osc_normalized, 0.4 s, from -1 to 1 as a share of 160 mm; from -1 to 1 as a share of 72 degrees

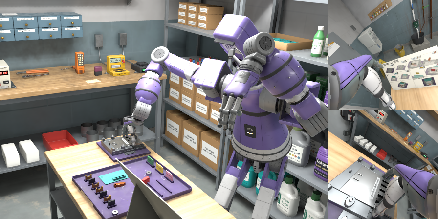R 197 -559 45, 0 -1 -100, -44 -90 1, 91, tips 15 -7 124, 24 98 125, 6 99 125, -10 43 56. L 569 123 454, 0 0 -100, -100 0 0, 96, tips 15 12 123, 21 -106 124, 4 -106 125, -13 -107 122. Base. Camera 1483 504 834, -78 -52 -35, -57 82 4

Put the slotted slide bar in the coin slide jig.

[0.000, 0.000, 0.000, 0.000, 0.000, 0.000, -1.00, 0.000, -0.073, -0.012, 0.002, 0.060, -0.003, 0.000, 0.054, 0.001, 0.000, 0.000, 0.000, 0.000, 0.000, 0.000, 0.000, 0.000, 0.000, -1.00, 0.000, 0.000, 0.000, 0.000, 0.000, 0.000, 0.000, 0.000, 0.000, 0.000, 0.000, 0.000, 0.000, 0.000, 0.000]
